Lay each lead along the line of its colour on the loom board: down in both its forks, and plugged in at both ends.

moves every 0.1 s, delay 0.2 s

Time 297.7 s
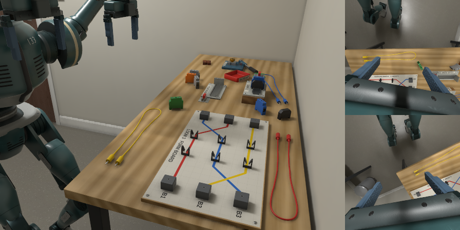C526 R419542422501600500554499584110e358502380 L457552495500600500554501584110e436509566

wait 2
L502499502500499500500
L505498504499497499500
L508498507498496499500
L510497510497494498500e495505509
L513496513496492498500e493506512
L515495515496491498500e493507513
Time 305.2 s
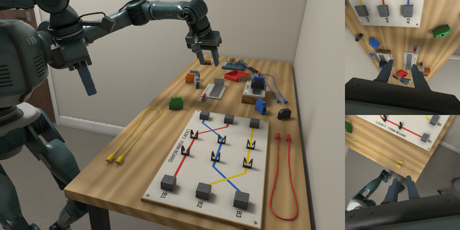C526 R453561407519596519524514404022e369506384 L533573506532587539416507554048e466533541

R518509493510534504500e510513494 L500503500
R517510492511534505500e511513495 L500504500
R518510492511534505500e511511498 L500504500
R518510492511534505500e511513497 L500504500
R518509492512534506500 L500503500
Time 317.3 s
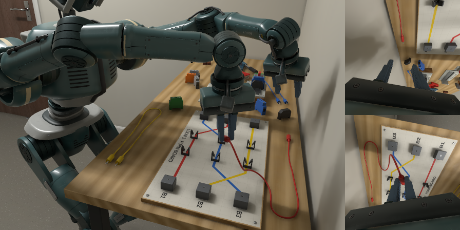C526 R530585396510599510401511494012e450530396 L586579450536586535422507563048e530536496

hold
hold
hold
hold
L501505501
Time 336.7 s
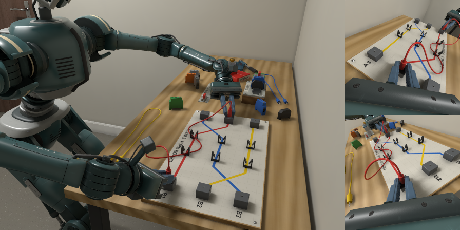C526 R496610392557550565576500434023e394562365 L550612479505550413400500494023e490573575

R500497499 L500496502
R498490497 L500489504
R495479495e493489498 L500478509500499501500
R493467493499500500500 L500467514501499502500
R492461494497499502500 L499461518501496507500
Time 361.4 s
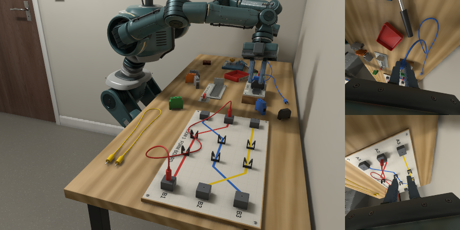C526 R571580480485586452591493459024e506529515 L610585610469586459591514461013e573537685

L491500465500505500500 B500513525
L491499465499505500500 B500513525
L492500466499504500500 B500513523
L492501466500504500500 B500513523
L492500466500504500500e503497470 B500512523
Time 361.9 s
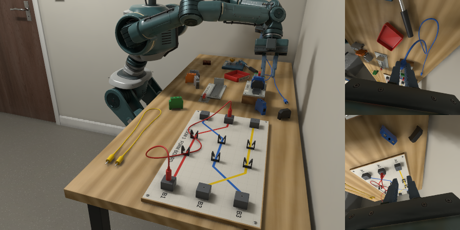C526 R586580497489586451594493467024e519529525 L610585611469586458591513460013e573536686

L493500468500504500500 B500512523
L493500469500504500500 B500511522
L493500470500504500500 B500511521
L493500471500504500500 B500510520
L494500472500504500500 B500510519
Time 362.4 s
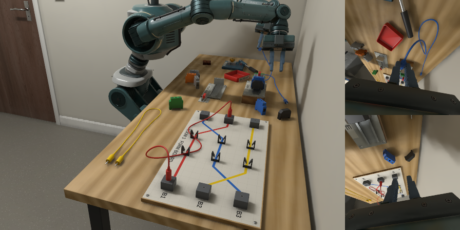C526 R599580513493586450597493475024e529530536 L610585611470586459591514461013e572536685

L494500474500504500500 B501510518
L494500475499503500500 B501510517
L495500477499503500500 B500509516
L495500478500503500500 B500508516
L495500479500503500500 B500507515
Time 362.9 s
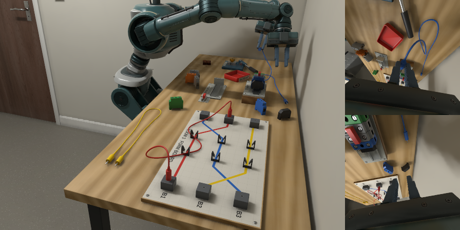C526 R608580527497586450598493482024e536530545 L610585611470586458591513461013e571538684

L496501481500502500500 B500507513
L497501484500502500500 B500506511
L497499485500502500500 B500506510
L497500486500502500500 B500505510
L497500488 B500504508
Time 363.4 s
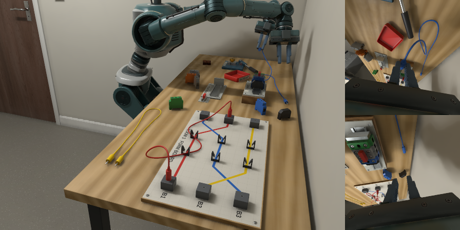C526 R614580538499586450599493487024e541530551 L610585611470586458591513461013e569540682

L498500491500501500500 B500503507
L498500492500501500500 B500503506
L499500494500501500500 B500503504
L499500496 B500502503
hold
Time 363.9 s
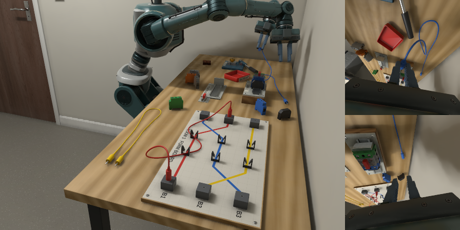C526 R617580544501586450599493490024e544530555 L610585612470586458591513462013e568541681

L500500499
hold
hold
hold
R500505498
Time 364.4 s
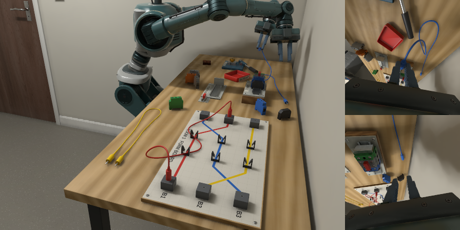C526 R617580544501586450599493490024e544530555 L610585612470586458591513462013e567541681

R501512495500501500500
R501521491500501499500e503513491
R502527488500502499500e502518489
R502532486500502499500
R503534486500502499500
R502535487500502499500
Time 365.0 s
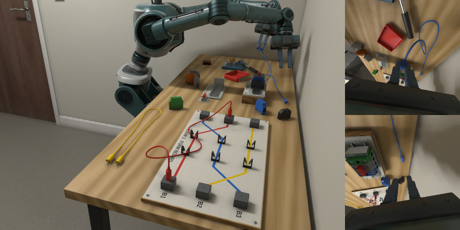C526 R618588541501586450599492488024e545535552 L610585612470586458591513462013e567541681

R502535488500502498500
R501534491e502521493
R501532494500501499500e502522495
R501525497
R500516499500501499500
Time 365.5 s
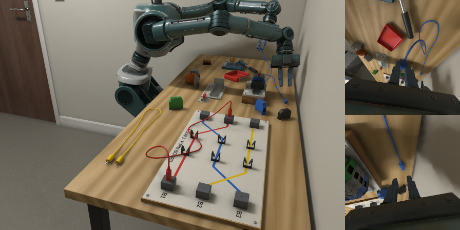C526 R619608534501586450598490484024e547547549 L610585612470586458591513462013e567541681

R500508499
hold
R500500500
hold
hold
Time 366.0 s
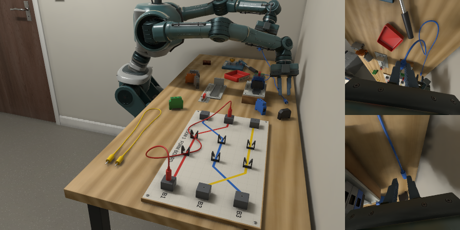C526 R619614533501586449598489483024e547550549 L610585612470586458591513462013e567541681

R503500500
R505501500499500501500
R506501500
R504502500
R502503500
R501505500
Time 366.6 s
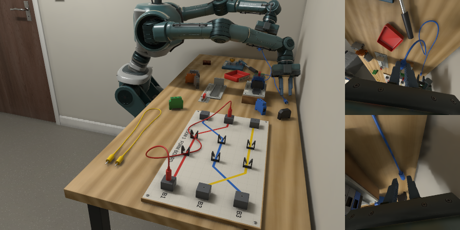C526 R621614533500586449598490483024e548551551 L610585612470586458591513462013e567541681

R500506499
R500506499
R500505498
R499505498
R499504497
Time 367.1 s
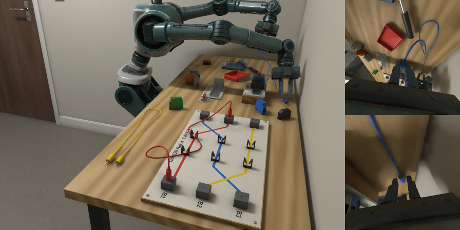C526 R621617533500586449598490483024e549553552 L610585612470586458591513462013e567541681

R499504496
R499503495
R499503496
R499503496
R499503496
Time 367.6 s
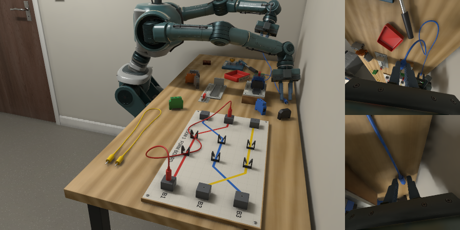C526 R621619531500586449598490483024e548554551 L610585612470586458591513462013e567541681

R499503496
R499503497
R500500500
hold
hold
hold
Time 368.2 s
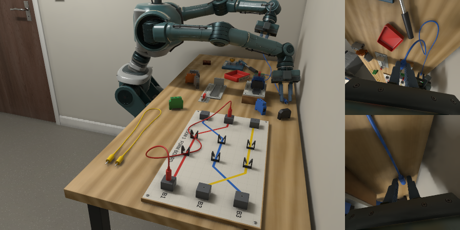C526 R621620530500586449598490483024e548555551 L610585612470586458591513462013e567541681

hold
hold
hold
R500500501500500500477
hold
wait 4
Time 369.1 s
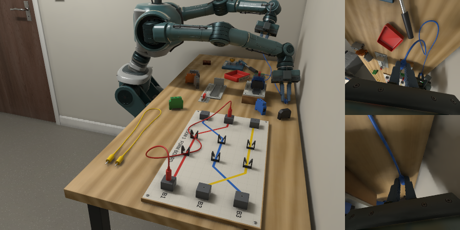C526 R621620530500586449598490483013e548555551 L610585612470586458591513462013e567541681

R500492500 L501496502499503496500
R500482500501500500500 L503490504499507492500
R499467501504501499500 L506482509498513486500
R498457503508502499500 L508476511498518480500
R497450506515503498500 L509472513498521477500
R496448509522504497500 L510470514499523475500
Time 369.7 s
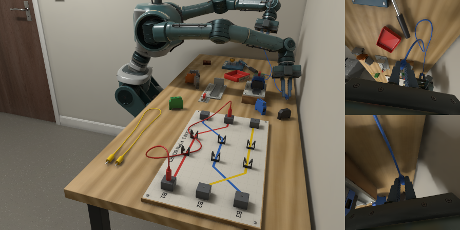C526 R620610530500588452598490482013e546548548 L612579614477589460586499449013e566535685

R496448511528505495500 L511470514501524475500
R496448513531506494500 L511468514503525475500
R496447514532506492500 L511468515505525476500
R495446515533507491500 L511468515506526476500
R495444515533507490500 L511467516508526476500
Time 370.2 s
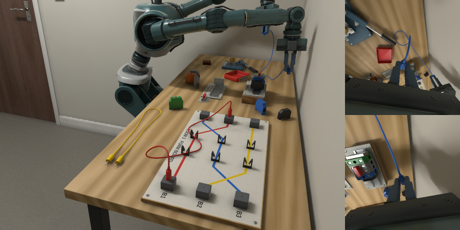C526 R618582536506600496595493470013e540538541 L618563622503594467548469418013e562524692

R496444515533507489500 L511466516509526477500
R496444515532507488500 L511467515511526478500
R496443514531508487500 L512467515513526478500
R497443512530508487500 L511468514514524479500
R497446510528507487500 L509470514514522481500
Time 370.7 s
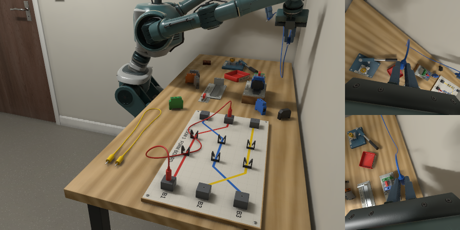C526 R616552544529582550589497455013e531535531 L624545630529593476491478403013e557515695

R498459507521505490500e483503484 L507478511511517486500
R499473505514504493500 L505485507508511491500
R500487503507502496500 L503493503504505496500
hold
R501500500 L500501500500500500500
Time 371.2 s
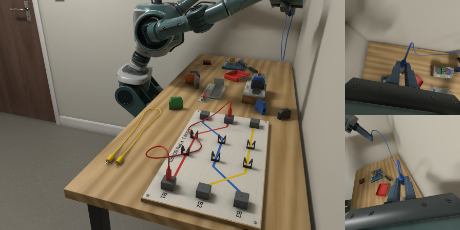C526 R614530548547550572584500445013e523537523 L627533636546587483458504409013e554511697

hold
L500500500
hold
hold
hold
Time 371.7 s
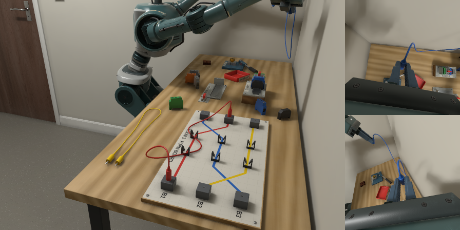C526 R614529548547550573584500445013e524537524 L627533636546587483458504409013e554511697

hold
B500499500
B499497499
B499494499
B499491499
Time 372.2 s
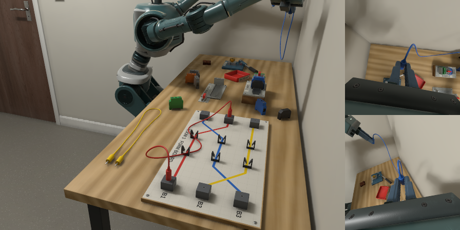C526 R614530548547550573584500445013e524537523 L627533636546587483458504409013e554511696

B499489498
B498487497
B497485497
B497483497
B497481497
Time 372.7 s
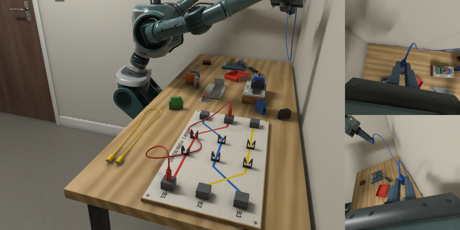C526 R612530542548550572583500445013e521537517 L626533629546587483457504410013e553511689

B497479497
B496477496
B496475495
B495472495
B495471495
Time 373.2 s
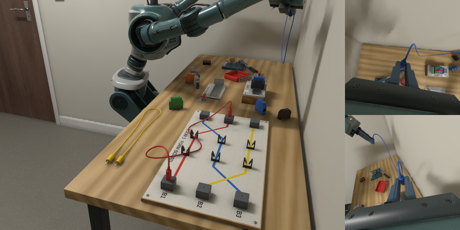C526 R607530529549550572583500444013e515537505 L622533616546587482456504410013e550511677

B495470495
B495468494
B495466494
B494465494
B494464494
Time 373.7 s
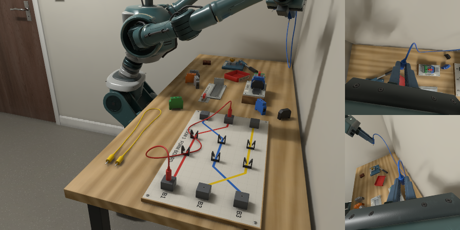C526 R600530511550550571581500442013e507537488 L617533598545587481454504411013e545511659

B494463493
B494462493
B493461493
B493461493
B493460493
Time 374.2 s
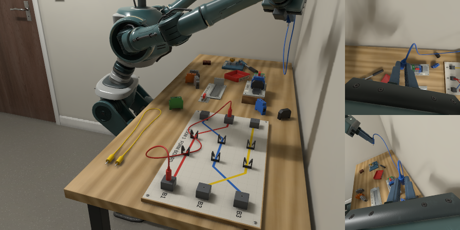C526 R592530491552550570580500440013e500537472 L610533577545587480452504412013e541511643

B494460493
B494459493
B493459493
B493459493
B493459493
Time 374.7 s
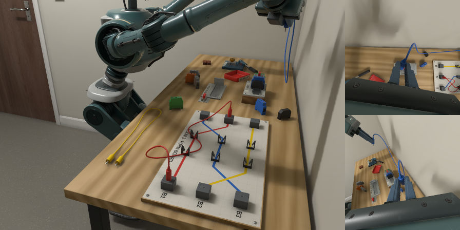C526 R580530465554550568578500438013e486537446 L601533551544587479450504414013e533511616

B493459493
B493459493
B494460492
B494461493
B494461493
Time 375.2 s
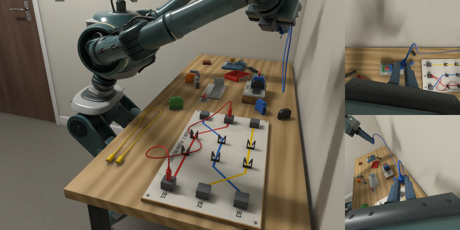C526 R568530441556550567577500436013e474537425 L592533526544587478448504415013e525511593

B494462494
B494464493
B494465494
B494466494
B494467494
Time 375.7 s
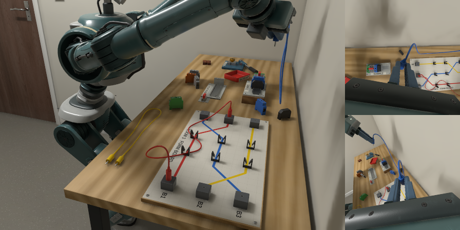C526 R557530419557550565575500434012e463537406 L583533503543587477445504416013e518511572

B495468494
B495470495
B495472495
B496474495
B496476496
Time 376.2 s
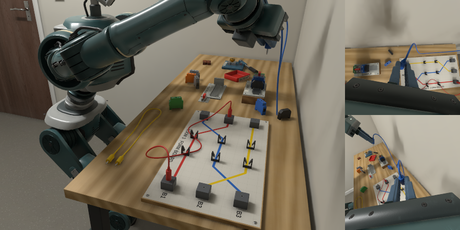C526 R547530401559550564574500432012e453537390 L574533485542587476444504418013e511511556

B497477496
B497479496
B497482497
B497484497
R500500501 B498486498
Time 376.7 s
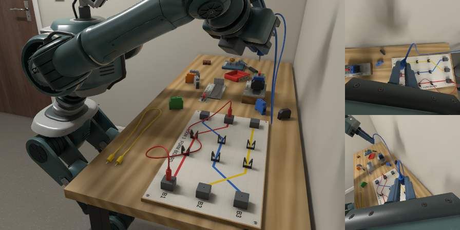C526 R540530389560550563573500431012e447537381 L569533472542587475442504418013e508511545

B498488498
B498490498
B499492498
B499495499
hold
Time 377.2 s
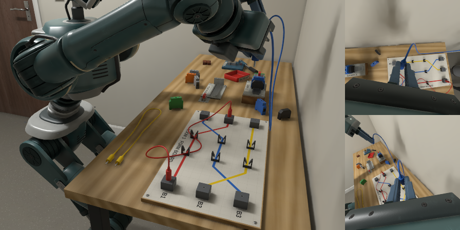C526 R536530381560550563572500431012e442537373 L565533464542587475442504419013e504511537

hold
hold
hold
hold
hold
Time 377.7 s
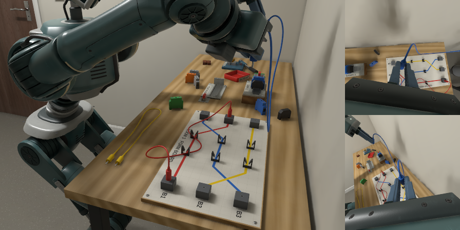C526 R535530380560550562572500431012e441537373 L565533463542587475442504419013e504511537

R498503499 L500502503499502499500
R495506498 L499505506498504498500
R492510496 L498509512497507497500
R489513495500499500500 L497512516496509496500
R485518493 L497516522494512495500
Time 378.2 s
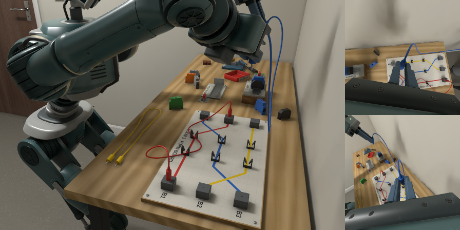C526 R534531379560550562572500431012e439538371 L564534465542586471438504421013e505511544

R482522492500499500500 L495520527493515495500
R479526490500498500500 L493523532491518494500
R476529490 L492525534490519494500
R475530489 L492528536489520494500
R476530489500498500500 L491528535489521495500
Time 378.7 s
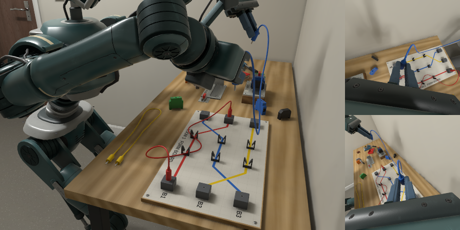C526 R525543375559550564574500432012e427546365 L561545479540577450420502440013e507523575

R477533489 L491531534488521496500
R479535490500498501500 L491532531488521497500
R482533491 L492531526489519497500
R485531493500499500500 L493528521490517497500
R489527495500499500500 L494525516492514498500
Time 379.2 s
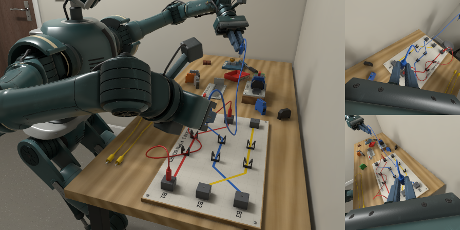C526 R513560369557550565575500434012e414554361 L556561496521560423404500473013e500546599

R491523496500499500500 L496521512494511499500
R495516498 L497516507497507500500
R497511499 L498511504498504500500
R499506499
L500502500
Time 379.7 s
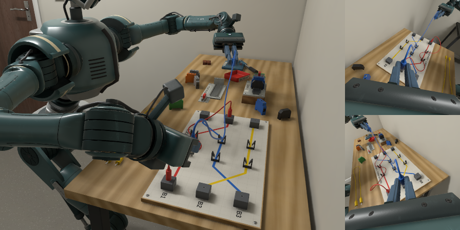C526 R508572367556550566576500435012e409558361 L553572503506550414400500493013e497554603

hold
hold
hold
hold
R499502500 L499503500
